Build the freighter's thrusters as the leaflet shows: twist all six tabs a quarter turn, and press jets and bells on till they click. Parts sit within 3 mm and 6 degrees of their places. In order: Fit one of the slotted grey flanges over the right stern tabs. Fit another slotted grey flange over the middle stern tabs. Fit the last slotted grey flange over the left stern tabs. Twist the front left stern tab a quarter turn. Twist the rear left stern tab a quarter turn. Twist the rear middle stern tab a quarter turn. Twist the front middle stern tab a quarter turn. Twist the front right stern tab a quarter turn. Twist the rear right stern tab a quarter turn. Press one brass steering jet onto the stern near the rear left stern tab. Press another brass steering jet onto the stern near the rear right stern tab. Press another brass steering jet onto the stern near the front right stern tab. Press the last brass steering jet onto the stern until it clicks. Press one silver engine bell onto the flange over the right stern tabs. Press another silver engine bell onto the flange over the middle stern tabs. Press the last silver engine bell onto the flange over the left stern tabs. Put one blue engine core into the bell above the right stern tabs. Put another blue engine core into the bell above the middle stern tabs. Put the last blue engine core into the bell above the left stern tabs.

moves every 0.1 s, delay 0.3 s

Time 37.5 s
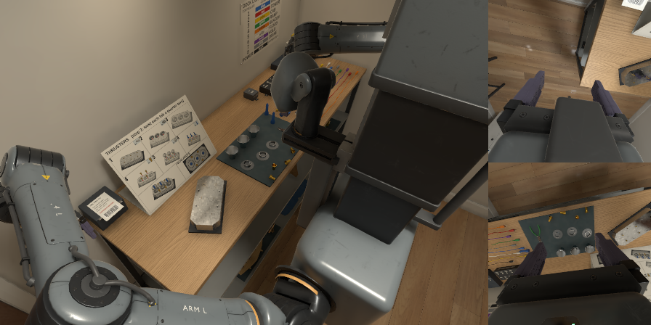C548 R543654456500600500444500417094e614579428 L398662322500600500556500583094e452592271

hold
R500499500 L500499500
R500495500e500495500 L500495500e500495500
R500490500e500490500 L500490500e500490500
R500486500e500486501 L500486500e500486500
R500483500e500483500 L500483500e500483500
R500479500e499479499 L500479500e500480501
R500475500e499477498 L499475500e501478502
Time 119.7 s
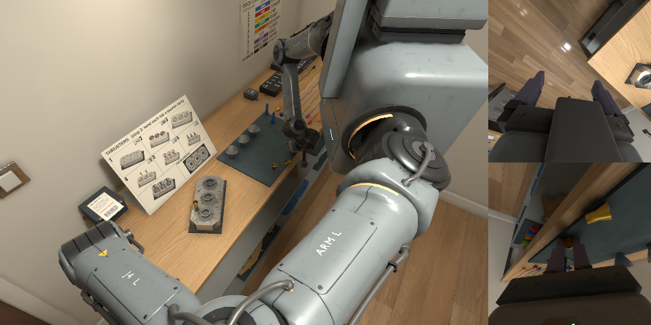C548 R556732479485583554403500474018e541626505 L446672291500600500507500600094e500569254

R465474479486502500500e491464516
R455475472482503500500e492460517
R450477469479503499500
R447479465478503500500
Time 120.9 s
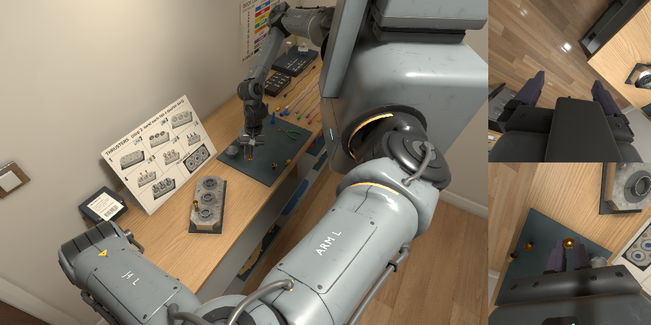C548 R500711442492597477401490491018e532601514 L446673291500600500507500600094e500569254

R443503464477503496500
R443504465477503496500
R450507470480503497500
R461510476484502497500
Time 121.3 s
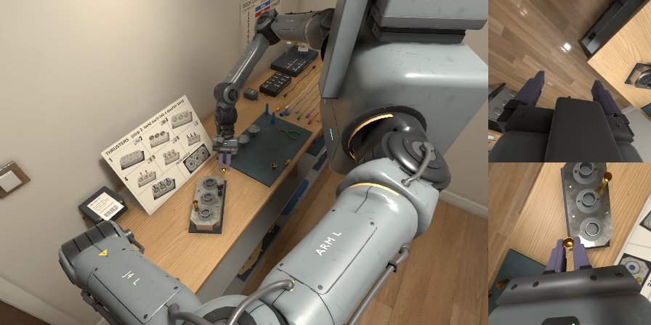C548 R474711426496584445400495499018e520607505 L446672291500600500507500600094e500569254

R475511484490502498500
R488510492495501499500
R497507499
hold
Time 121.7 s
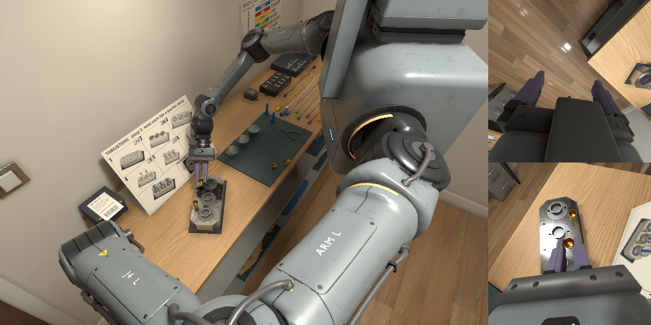C548 R457715415498568427400500502018e511616492 L446672291500600500507500600094e500569254

R500500500
hold
hold
R500503500501500501500
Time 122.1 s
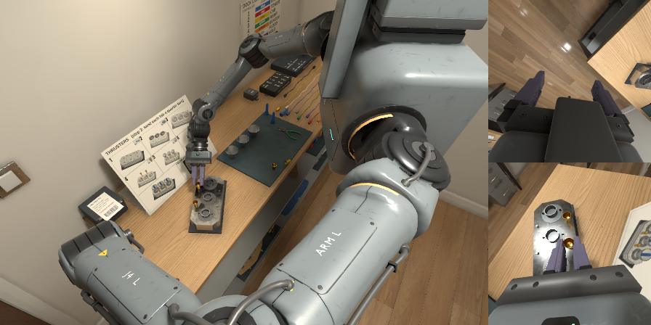C548 R456716414498567426400500503018e510618490 L446672291500600500507500600094e500569254

R500507500
R500509500501500501500
R500509501
R500507501
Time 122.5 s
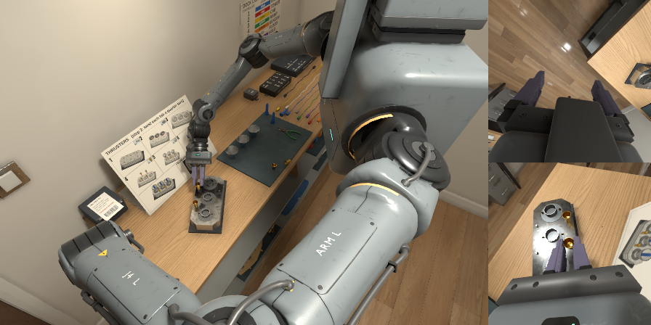C548 R456718414498568426400500503018e510618490 L446672291500600500507500600094e500569254

R501506501501500500500
R502506500
R503506501
R504508502
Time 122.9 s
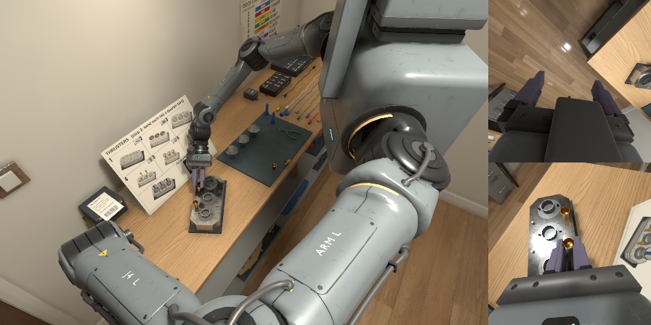C548 R456721414497568427400498503018e510619489 L446672291500600500507500600094e500569254

R505510502
R505510502
hold
hold
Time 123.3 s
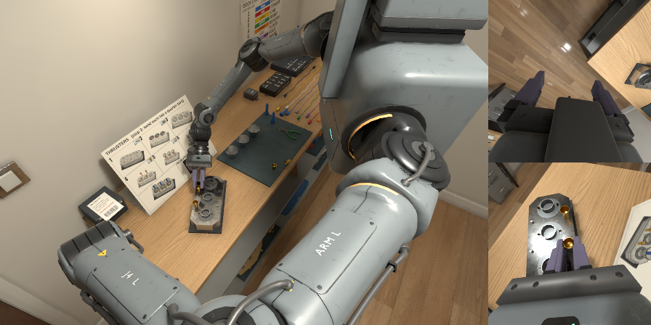C548 R455721414497567426400498503018e510620488 L446672291500600500507500600094e500569254

R504506502
R502503501
R501500500
R500497500
hold
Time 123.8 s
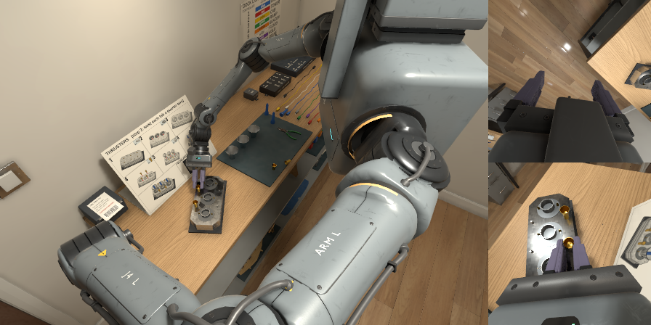C548 R455721414496567426400498503018e510620488 L446672291500600500507500600094e500569254

hold
R500499500
R501500500499500500512
hold
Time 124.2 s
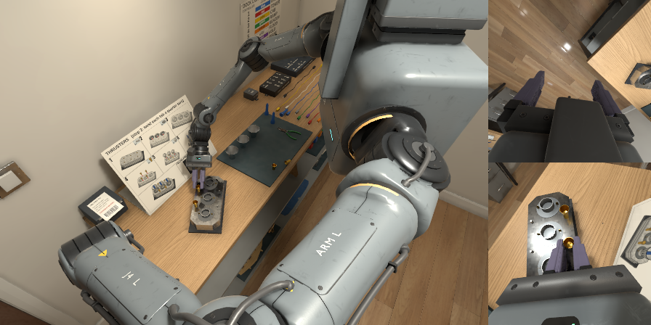C548 R456721414497569428400498503018e510620488 L446672291500600500507500600094e500569254

hold
hold
hold
hold
hold
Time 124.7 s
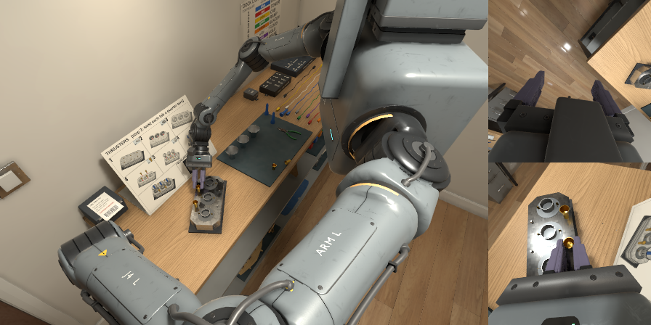C548 R456721414497568427400498503030e510620488 L446672291500600500507500600094e500569254

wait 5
R500494500500500499504
R503488502501500499500
R513481507505502496500
R527476513509504492500
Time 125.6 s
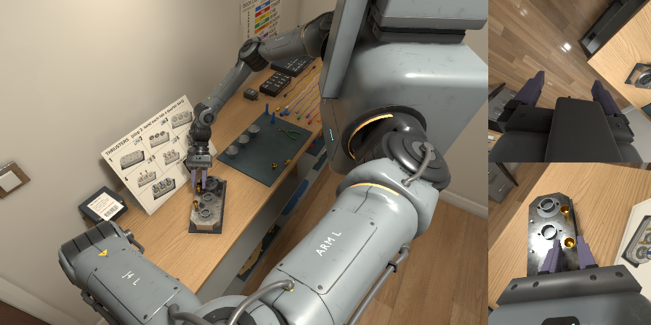C548 R456721414497568427400498503030e510620488 L446672291500600500507500600094e500569254

R541474520514506488500
R552477525518508486500
R558482527520510485500
R561487528521511485500e516478519
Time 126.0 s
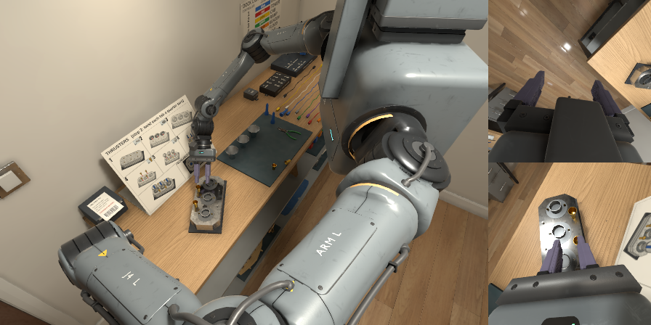C548 R462713417499574432400504506034e513613496 L446672291500600500507500600094e500569254

R562493529522511485500
R563498531523512486500
R564501531524513487500
R564504531525513488500
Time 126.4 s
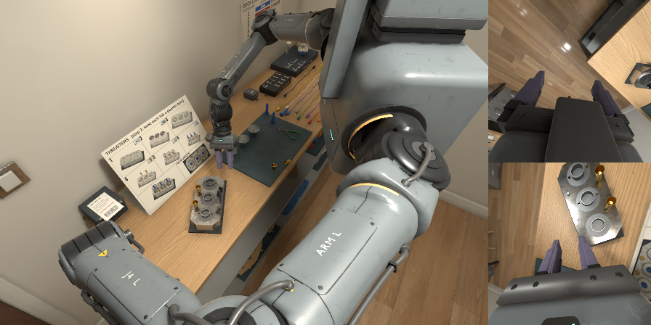C548 R489705431509591459406522527034e523601509 L446672291500600500507500600094e500569254

R561510530525512490500
R560517529524512491500
R558524528523512492500e489521485
R555529526523511494500
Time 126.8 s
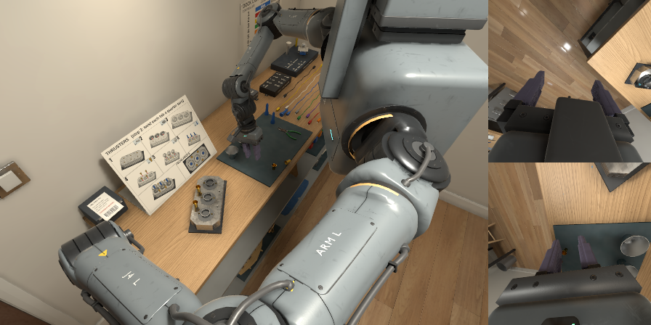C548 R516705445521597491418522553034e525602510 L446672291500600500507500600094e500569254

R547531522520509496500
R538529518516507497500
R523521512510504498500
R510513505505502499500
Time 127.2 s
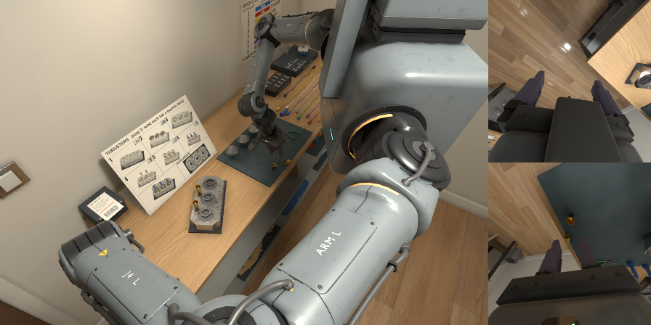C548 R538714455530594516430510570034e522609505 L446672291500600500507500600094e500569254

R503507502
hold
hold
hold
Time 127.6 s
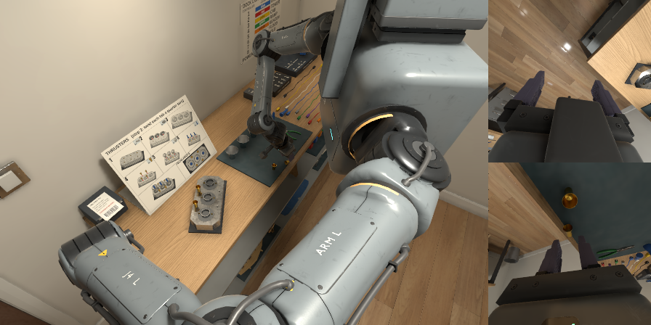C548 R549724461534589529435500576034e521619499 L446672291500600500507500600094e500569254

R500504500
R501509500
R501514500
R500517500500500501492
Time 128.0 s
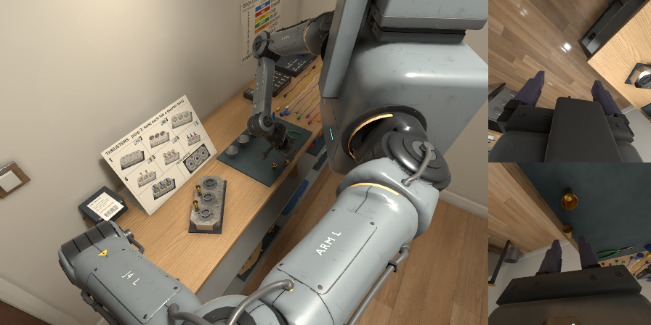C548 R549725461534589529435500576034e521619499 L446672291500600500507500600094e500569254

R500514500
R501509500
hold
hold
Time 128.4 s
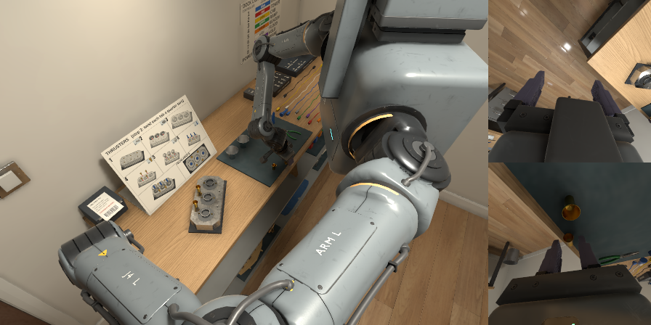C548 R550732461534589530435499576034e522622497 L446672291500600500507500600094e500569254

hold
R499500500499500500474
hold
R500500500
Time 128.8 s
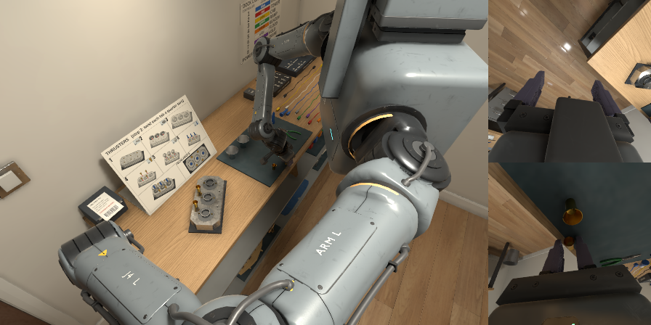C548 R550733461534589529435499576026e522623497 L446672291500600500507500600094e500569254

hold
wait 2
R500494499
R497487498500500501500
R487479493497501506500
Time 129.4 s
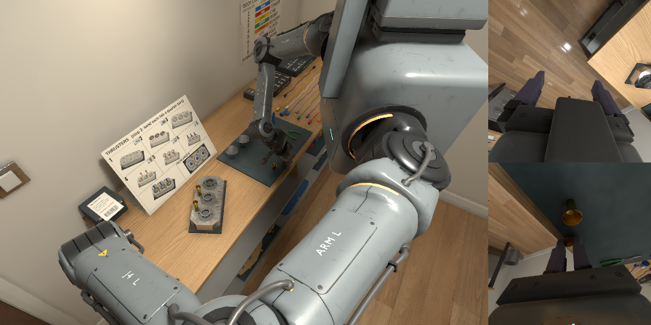C548 R549733461534590529435500576018e522622497 L446672291500600500507500600094e500569254

R476472485494502512500
R463469477490502518500
R453470470487502523500
R448476467485503525500e520478522
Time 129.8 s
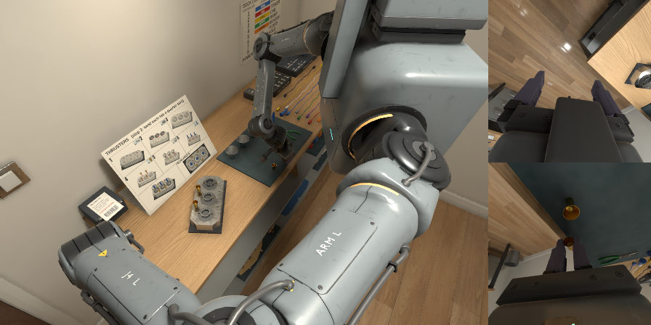C548 R546726459528593525436498577018e523617502 L446672291500600500507500600094e500569254

R447483465484504526500e525483521
R449490466484503525500e535494519
R452495469484503524500e541505514
R452498471484503523500e539514508
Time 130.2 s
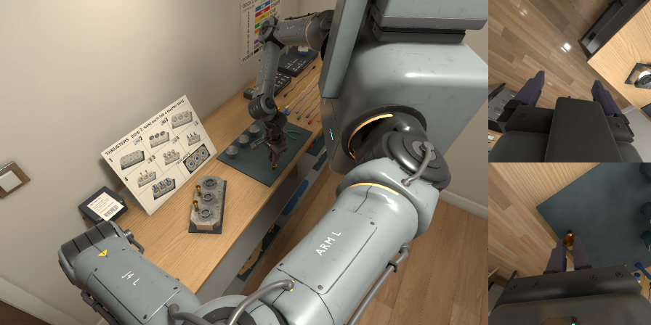C548 R528715447501600508440494580018e528609508 L446672291500600500507500600094e500569254

R451498473485502523500e528521499
R450499471484502524500
R447501469483503526500
R449504470483503526500
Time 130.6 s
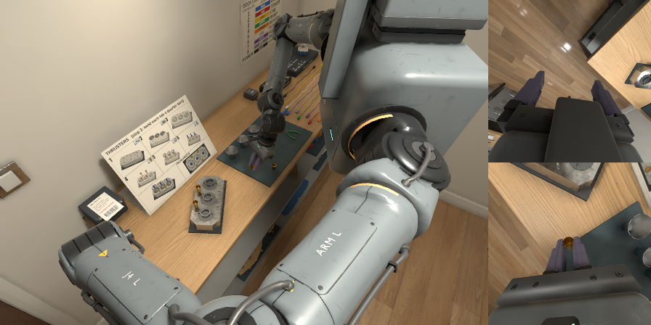C548 R507712433467593486446494584018e542611514 L446673291500600500507500600094e500569254

R457508474485502522500
R469510480488501516500
R483510488493501510500
R493508495
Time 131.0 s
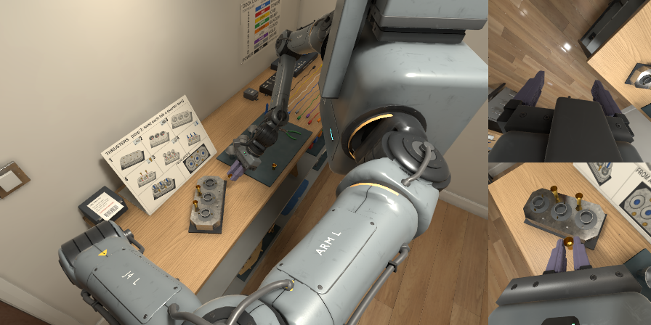C548 R485712419437570467452497587018e543624507 L446672291500600500507500600094e500569254

R498504499499500501500
R499501500
hold
hold
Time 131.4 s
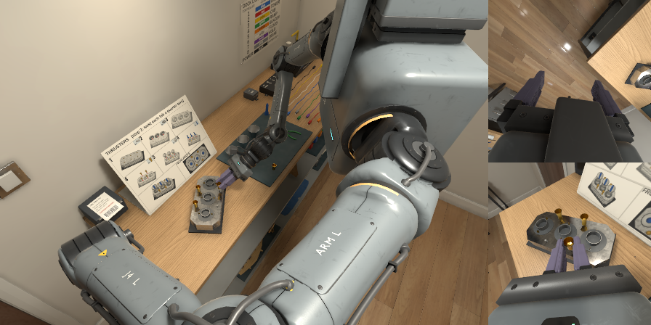C548 R476716414426555461453500588018e541633500 L446672291500600500507500600094e500569254

hold
R500504500501500501500
R500507500502500501500
R500509500
R500509501
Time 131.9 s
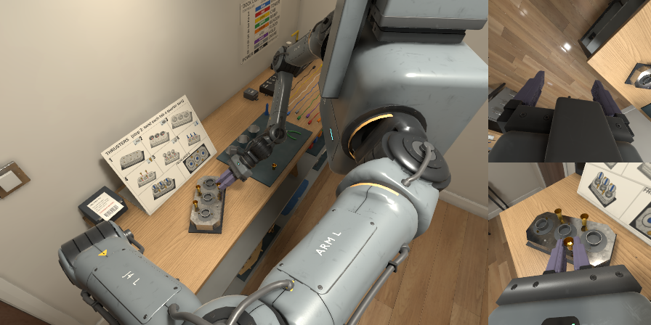C548 R476716414426554460453500588018e541633500 L446672291500600500507500600094e500569254

R500507500
R501505500
R501505500
R502506501
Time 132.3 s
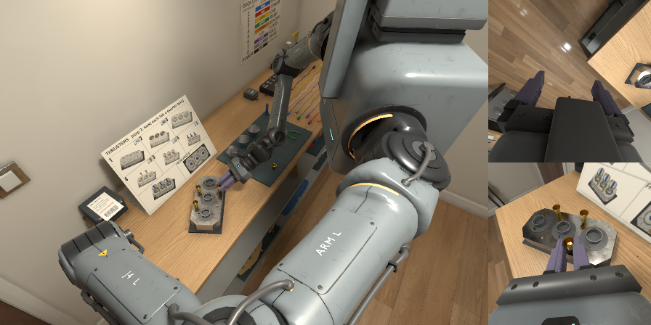C548 R476720414426554461453498588018e541635498 L446672291500600500507500600094e500569254

R503508501501500500500
R504510502
hold
hold
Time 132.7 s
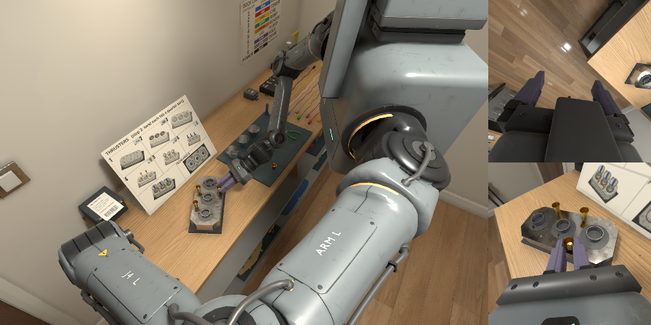C548 R476721414425553461453498588018e542636497 L446672291500600500507500600094e500569254

R503506501
R501503500
R500501500
R499498499
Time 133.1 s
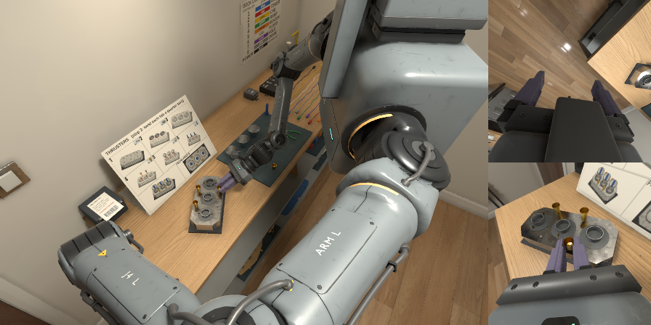C548 R476721414424552461453498588018e542636497 L446672291500600500507500600094e500569254

hold
hold
hold
R499499500
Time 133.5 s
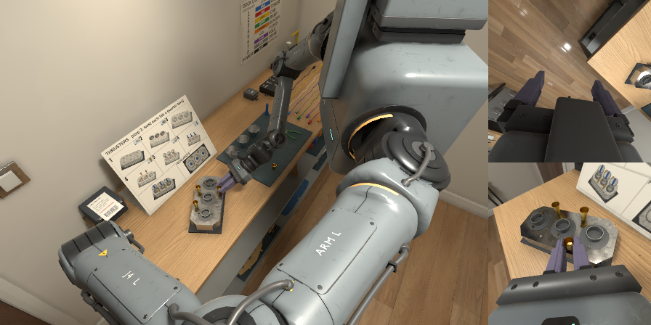C548 R476721414426555462453498588018e541636497 L446673291500600500507500600094e500569254

R500501500500500500512
hold
hold
hold
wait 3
